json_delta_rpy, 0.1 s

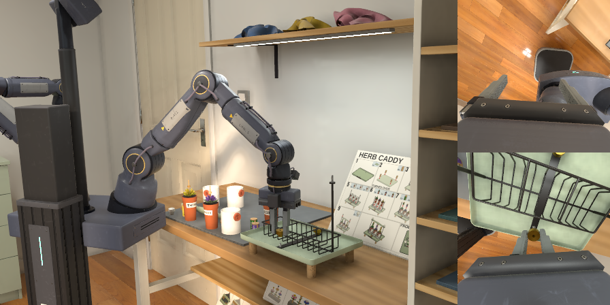R -2 -687 102, 0 0 -100, -13 -99 0, 25. L 221 269 289, 0 0 -100, 0 -100 0, 110. Base. Camera -1307 -1115 564, 90 40 -17, 40 -92 -4

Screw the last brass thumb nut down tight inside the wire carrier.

{"right": {"position": {"x": -0.2, "y": -0.5, "z": -5.7}, "grip": 0.00}}
